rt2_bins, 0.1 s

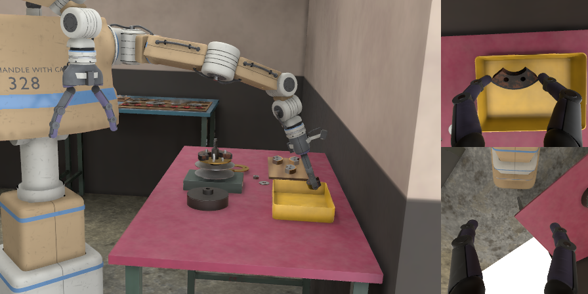R 284 8 280, 0 0 -100, 0 100 0, 126, tips 0 -74 146, 0 74 147. L 434 669 76, 29 27 -92, 70 -72 1, 84, tips 0 51 146, 0 -50 147. Base. Camera 1329 -482 513, -73 64 -23, 65 76 3

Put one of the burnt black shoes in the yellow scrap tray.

0 128 128 128 128 128 128 0 128 128 128 128 128 128 128 128 121 128 128 128 116 128 128 128 128 128 128 128 128 128
